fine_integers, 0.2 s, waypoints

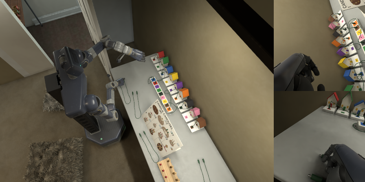R 345 195 10, -4 46 -89, 100 9 1, 31, tips 15 15 107, 16 79 108, 6 44 74, -10 41 66, -22 39 60. L 559 76 453, 56 32 -76, -50 87 0, 11, tips 17 -28 106, 18 -65 108, 6 -43 75, -10 -40 66, -22 -39 60. Base. Camera 237 -743 1607, 14 43 -89, 93 -36 -3
34461,19533,979,-18520,-20376,-4604,3105,1547,1546,10703,1573,7915,10755,649,4387,7430,-1018,4077,6588,-2170,3908,5955,55873,7573,45333,-6334,23710,2323,1084,1746,-2837,10640,1772,-6526,10790,610,-4318,7453,-974,-4050,6615,-2166,-3890,5967,0,0,0

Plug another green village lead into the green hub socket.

34273,19475,959,-18521,-20365,-4597,2336,1697,2346,10603,1735,6990,10742,648,4355,7382,-1024,4076,6593,-2101,3933,5893,55860,7555,45321,-6471,23692,2399,1113,1750,-2804,10616,1754,-6520,10823,607,-4324,7469,-977,-4051,6537,-2087,-3907,5922,80,6,0
